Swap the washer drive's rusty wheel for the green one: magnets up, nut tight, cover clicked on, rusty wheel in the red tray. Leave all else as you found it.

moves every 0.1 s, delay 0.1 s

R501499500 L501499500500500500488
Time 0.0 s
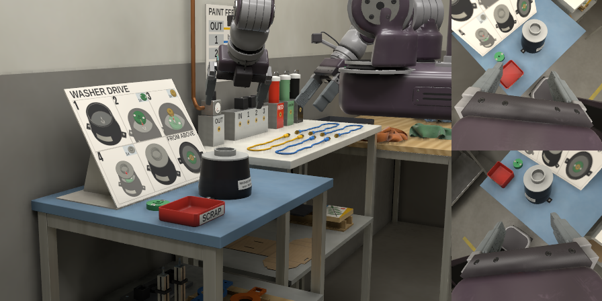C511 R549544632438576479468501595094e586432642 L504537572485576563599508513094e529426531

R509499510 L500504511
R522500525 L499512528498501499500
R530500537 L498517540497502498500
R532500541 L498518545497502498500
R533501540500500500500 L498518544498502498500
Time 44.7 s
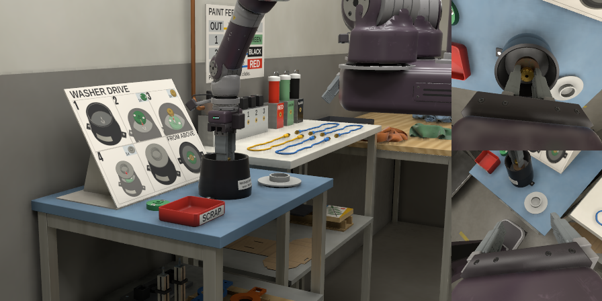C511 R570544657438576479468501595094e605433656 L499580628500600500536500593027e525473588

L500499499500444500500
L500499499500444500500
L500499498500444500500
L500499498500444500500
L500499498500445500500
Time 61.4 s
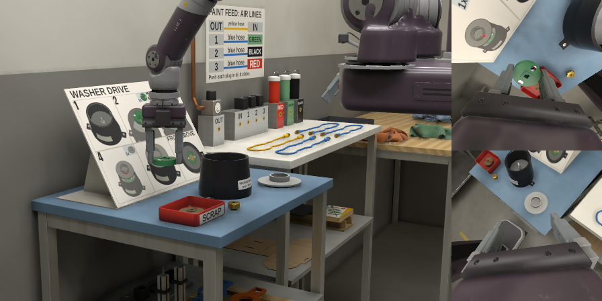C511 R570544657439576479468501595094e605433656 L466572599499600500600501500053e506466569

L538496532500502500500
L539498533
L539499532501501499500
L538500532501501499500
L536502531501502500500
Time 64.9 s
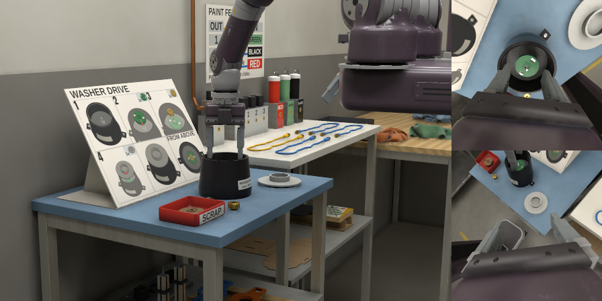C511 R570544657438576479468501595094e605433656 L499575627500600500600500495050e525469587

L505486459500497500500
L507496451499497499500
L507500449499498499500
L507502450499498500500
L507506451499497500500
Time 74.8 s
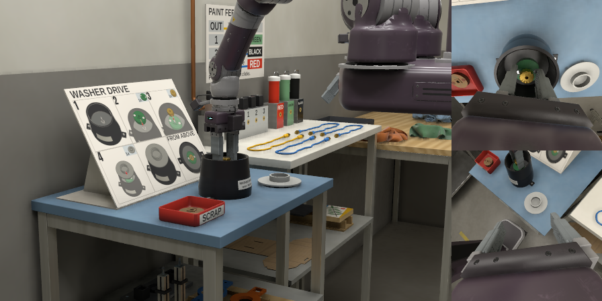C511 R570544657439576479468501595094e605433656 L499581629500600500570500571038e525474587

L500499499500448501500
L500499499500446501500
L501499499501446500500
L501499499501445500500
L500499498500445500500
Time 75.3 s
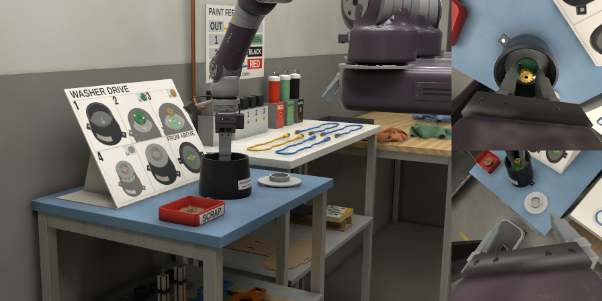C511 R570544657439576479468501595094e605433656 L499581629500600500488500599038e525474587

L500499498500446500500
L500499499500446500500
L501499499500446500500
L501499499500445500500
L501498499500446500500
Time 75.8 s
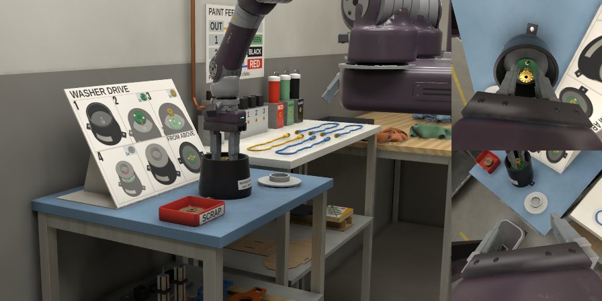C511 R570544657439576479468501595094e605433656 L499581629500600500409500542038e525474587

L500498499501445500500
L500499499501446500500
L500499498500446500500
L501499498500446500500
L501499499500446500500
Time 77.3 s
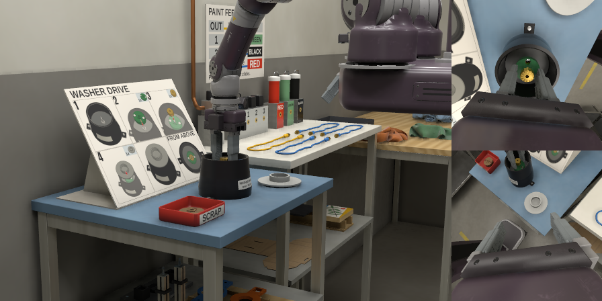C511 R570544657439576479468501595094e605433656 L499580629500600500585500447038e525474587

hold
hold
L500499499501500500462
hold
hold
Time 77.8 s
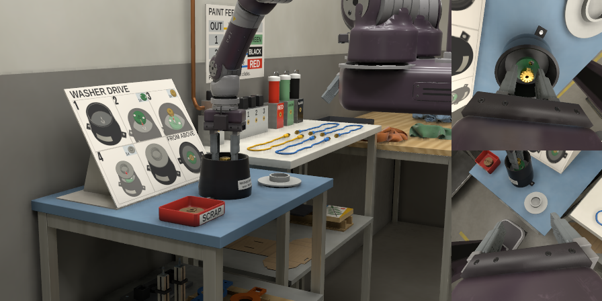C511 R570544657439576479468501595094e605433656 L499580629500600500596500473036e525474587

hold
hold
hold
L500499499500523501500
L500499499500545501500
L500499499500554500500
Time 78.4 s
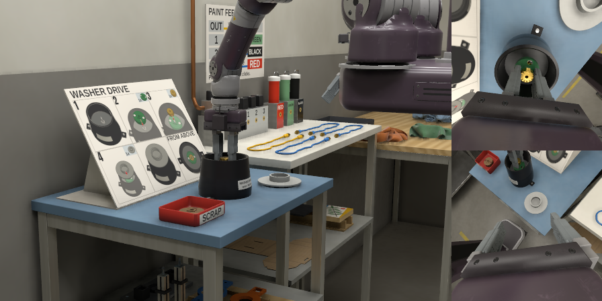C511 R570544657439576479468501595094e605433656 L499580629500600500588500453026e525474587

L500499499500555500500
L500499499500554500500
L499499499500554500500
L499499499500554500500
L499499499500555500500
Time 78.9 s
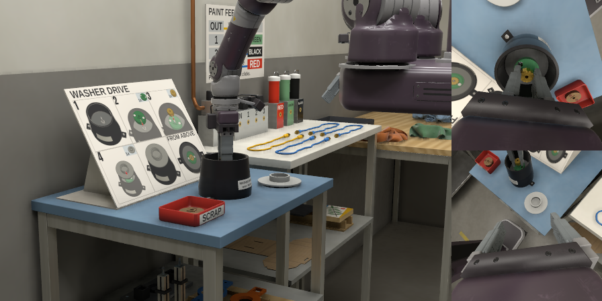C511 R570544657438576479468501595094e605433656 L499580628500600500508500400026e525474587

L499499499500555500500
L499499499500554500500
L499499499500554500500
L500499500500554500500
L500499500500554500500
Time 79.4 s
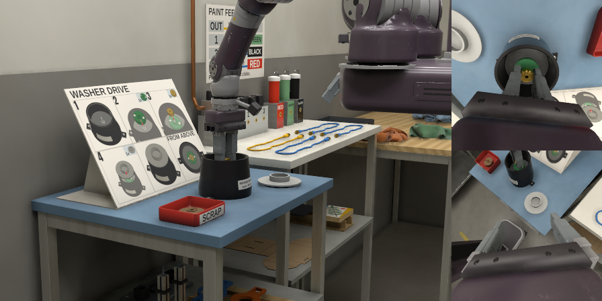C511 R570544657438576479468501595094e605433656 L499581628500600500420500440026e525474587

L500499500500554500500
L500499500501555500500
L500499500501555500500
L500499500500554500500
L500499500500554500500
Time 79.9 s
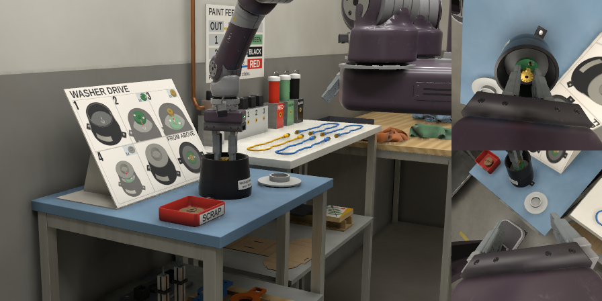C511 R570544657439576479468501595094e605433656 L499581628500600500407500535026e525474587

L500499500500555500500
L500499500501555500500
L500499500501554500500
L500499499500554500500
L500499499500554500500
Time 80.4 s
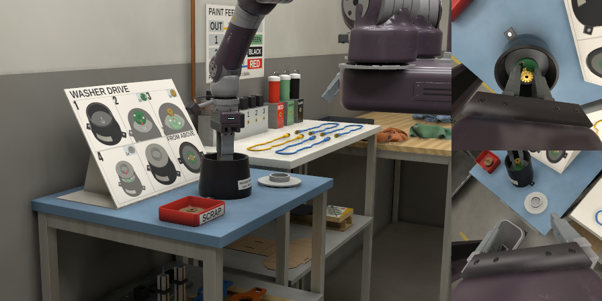C511 R570544657439576479468501595094e605433656 L499581628500600500480500598026e525474587

L500499499500555500500
L500499499500555500500
L500499499500550500500
L500499499500532500500
L500499499500512500500
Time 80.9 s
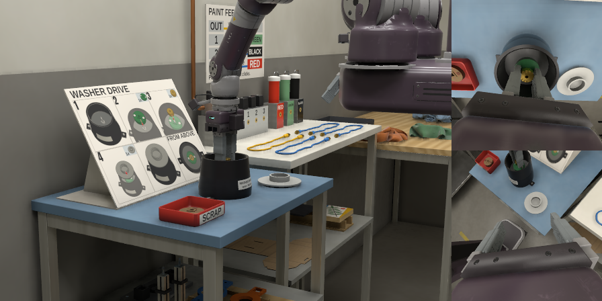C511 R570544657438576479468501595094e605433656 L499581629500600500568500573026e525474587

hold
hold
L500499499500499500512
hold
hold
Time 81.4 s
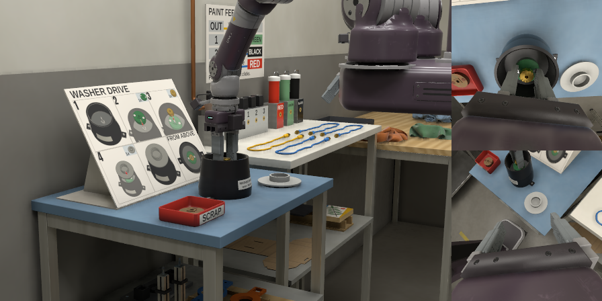C511 R570544657439576479468501595094e605433656 L498581629500600500571500570038e525474587

L501499498500500500500
L501499498500497500500
L501499499500478500500
L501499499500457500500
L501499499500447500500
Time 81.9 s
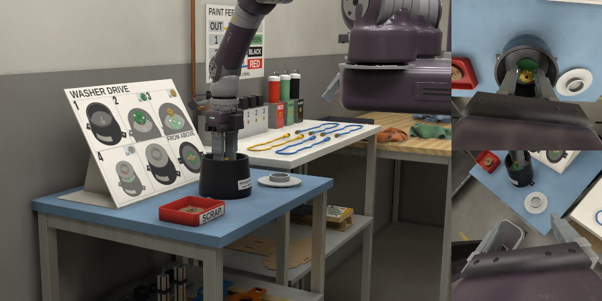C511 R570544657438576479468501595094e605433656 L499581629500600500554500584038e525474587

L500499498500446500500
L500499498500445500500
L501499499500445501500
L501499499500446501500
L501499499500446500500
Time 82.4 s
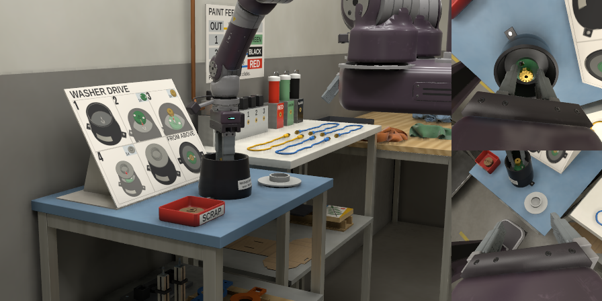C511 R570544657439576479468501595094e605433656 L499581629500600500458500591038e525474587

L500499498500445500500
L500499498500445500500
L500499499501445500500
L501499499501445500500
L501499499500445500500
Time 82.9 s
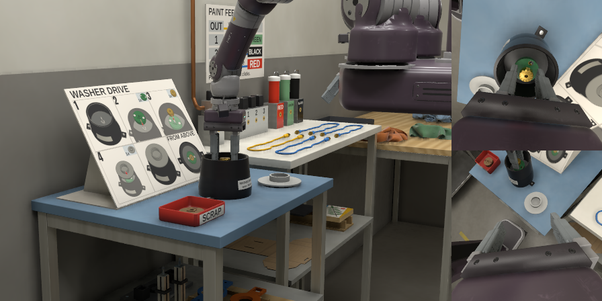C511 R570544657439576479468501595094e605433656 L498581629500600500401500513038e525474587

L501499499500445500500
L500499499500446500500
L500499498501446500500
L500499498501446500500
L501499499500446500500
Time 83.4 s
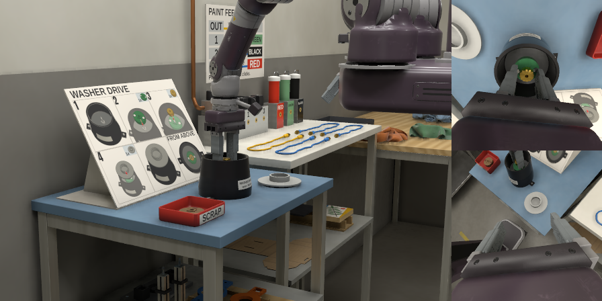C511 R570544657439576479468501595094e605433656 L499581629499600500436500423038e525474587

L501499499500445500500
L501499499501446500500
L500499499501445500500
L500499499500446500500
L500499499500446500500
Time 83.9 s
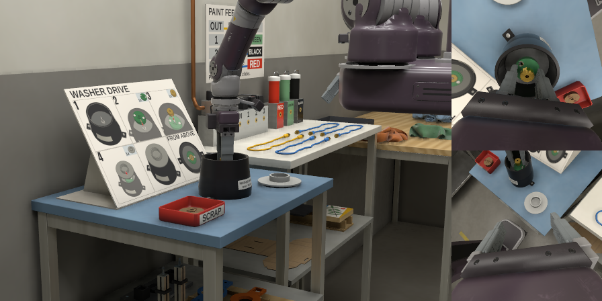C511 R570544657439576479468501595094e605433656 L499581629500600500531500405038e525474587

L501499499501445500500
L501499498501445500500
L501499498500449500500
L500499499500468500500
hold
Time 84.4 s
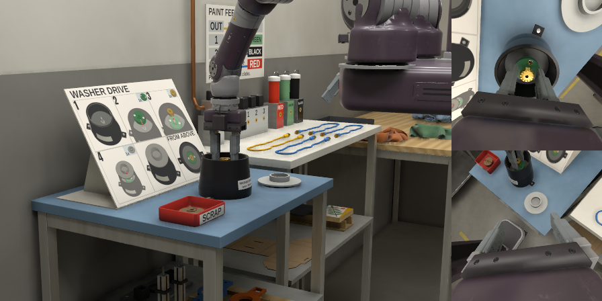C511 R570544657439576479468501595094e605433656 L499581629500600500595500470038e525474587

hold
L501499499500500500462
hold
hold
hold
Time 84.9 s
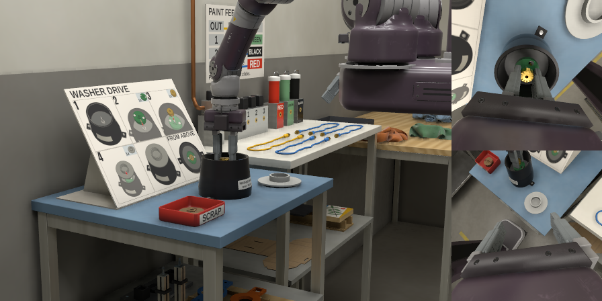C511 R570544657439576479468501595094e605433656 L499581629500600500597500474026e525474587

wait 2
L500499499501522500500
L500499499501545500500
L500499499500554501500
L500499499500554501500
L499499499500555500500
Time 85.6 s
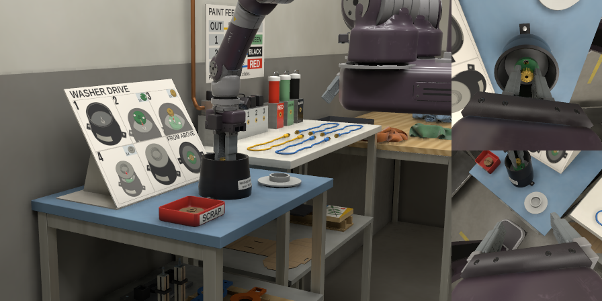C511 R570544657438576479468501595094e605433656 L499581629500600500564500423026e525474587

L499499499500555500500
L499499499500555500500
L499499499500555500500
L499499499500554500500
L499499499500554500500
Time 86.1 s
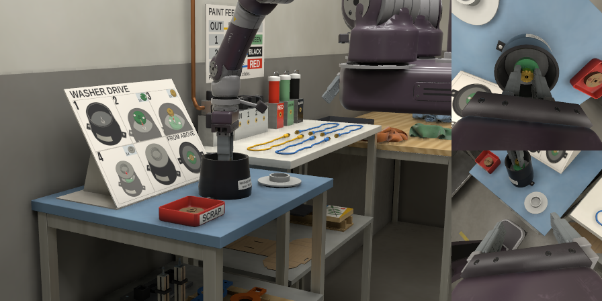C511 R570544657438576479468501595094e605433656 L499581628500600500468500405026e525474587

L499499500500554500500
L499499500500555500500
L499499500500555500500
L500499500500554500500
L500499500501555500500
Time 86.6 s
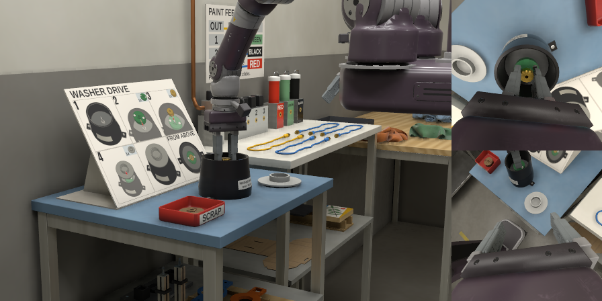C511 R570544657438576479468501595094e605433656 L499581628500600499403500476026e525474587

L500499500501555500500
L500499500500555500500
L500499500500554500500
L500499500500555500500
L500499500500555500500
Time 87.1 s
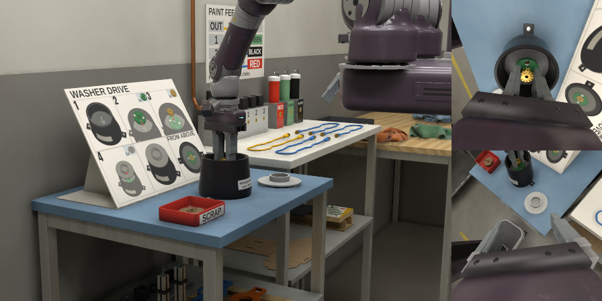C511 R570544657439576479468501595094e605433656 L499581628500600499428500569026e525474587

L500499500501555500500
L500499500500554500500
L500499499500554500500
L500499499500554500500
L500499499500555500500
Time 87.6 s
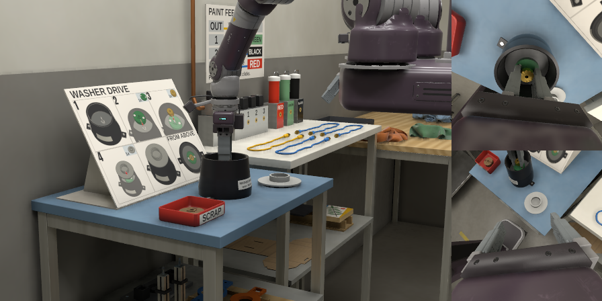C511 R570544657439576479468501595094e605433656 L499581629500600500520500598026e525474587

L500499499500551500500
L500499499500532500500
L500499499500512500500
hold
hold
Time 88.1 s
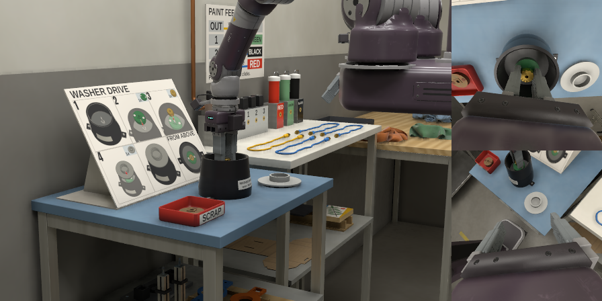C511 R570544657438576479468501595094e605433656 L499581629500600500572500570026e525474587

L500499499500500500512
hold
hold
hold
L501499498500496500500
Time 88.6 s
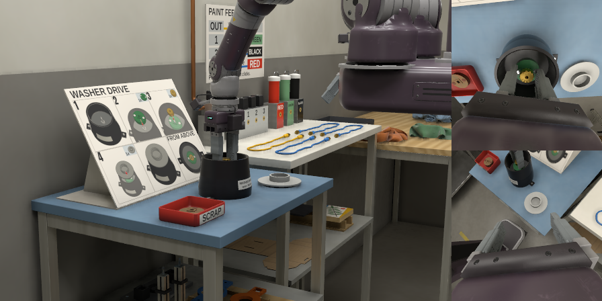C511 R570544657439576479468501595094e605433656 L498581629500600500572500570038e525474587

L501499498500477500500
L501499499500457500500
L501499499500448500500
L501499499500446500500
L500499498500445500500
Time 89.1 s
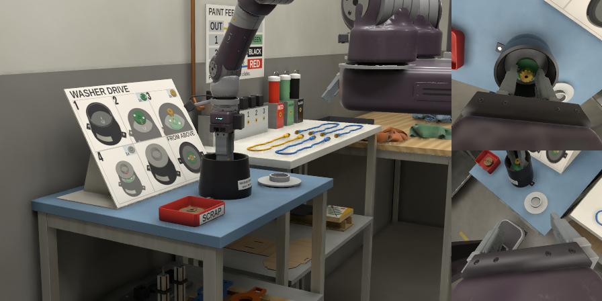C511 R570544657439576479468501595094e605433656 L499581629500600500518500598038e525474587

L500499498500445501500
L501499499500445501500
L501499499501446500500
L500499499501446500500
L500499499500445500500
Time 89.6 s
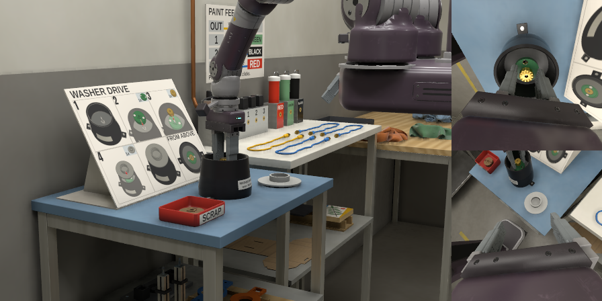C511 R570544657439576479468501595094e605433656 L499581629500600500426500567038e525474587

L501499499500446500500
L501499499500446500500
L501499498500446500500
L500499498501445500500
L500499499501446500500
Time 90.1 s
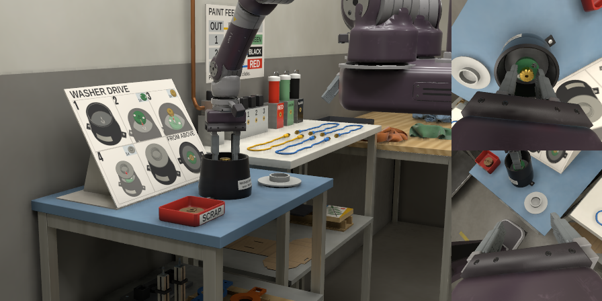C511 R570544657439576479468501595094e605433656 L499581629499600500404499473038e525474587

L500499499500446499500
L501499499500446499500
L501499499500446500500
L501499498500445500500
L500499498501446500500
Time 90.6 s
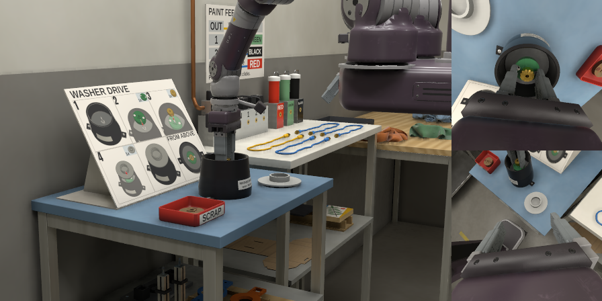C511 R570544657439576479468501595094e605433656 L499581629500600499471500404038e525474587

L500499499501446500500
L501499499500445500500
L501499499500445500500
L500499499500446500500
L500499499500446500500
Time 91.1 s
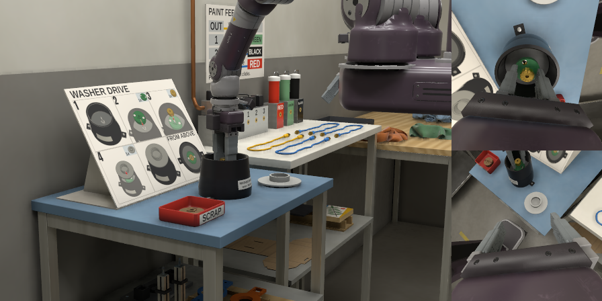C511 R570544657439576479468501595094e605433656 L499581629500600500566500425038e525474587

L501499498500450501500
L501499498500468501500
hold
hold
L500499499501500500462
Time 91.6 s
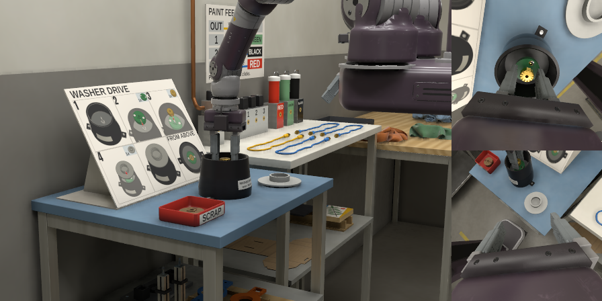C511 R570544657439576479468501595094e605433656 L499581629500600500596500474038e525474587

hold
hold
hold
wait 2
L500499499500523500500
L500499499500545500500
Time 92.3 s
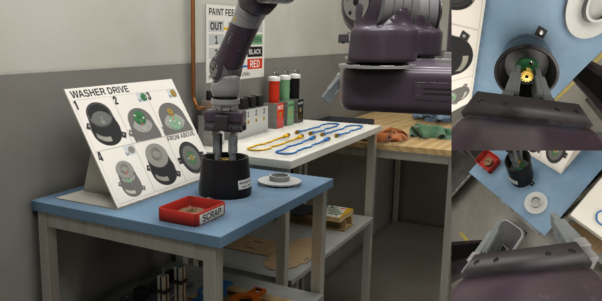C511 R570544657438576479468501595094e605433656 L499581629500600500596500470026e525474587

L500499499500554500500
L500499499500555500500
L500499499500555500500
L500499499500556500500
L500499499500555500500
